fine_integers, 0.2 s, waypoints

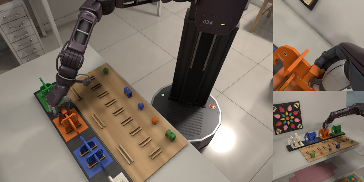R 593 -464 891, 8 5 -100, 88 -48 5, 12, tips 13 27 104, 20 52 104, 5 51 105, -8 36 47, -19 35 43. Base. Camera 909 -84 1536, -59 -19 -79, -29 96 -1
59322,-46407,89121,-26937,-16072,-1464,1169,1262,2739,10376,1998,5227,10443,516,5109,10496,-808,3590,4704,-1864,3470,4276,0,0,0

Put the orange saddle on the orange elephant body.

59189,-46444,88483,-26913,-16059,-1369,0,1720,6288,8415,1678,3556,9762,424,3212,9502,-813,3601,4692,-1788,3431,4317,7,0,1
